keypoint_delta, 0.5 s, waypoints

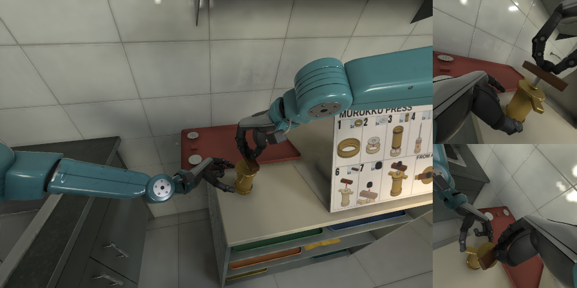R 89 287 309, 2 100 0, -57 1 82, 16, tips 16 30 124, 24 61 125, 6 62 125. L 46 400 313, 90 42 -6, -7 1 -100, 52, tips 15 -1 124, 15 -93 125, 6 -43 74. Base. Head -10 40. Camera 455, 0 64 77, 100 0 0

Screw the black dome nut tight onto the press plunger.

R501500500500500530498499473t501516495i498492498m500493497 L501500501497501493500501502t500500500i500500500m500500500 B500500500
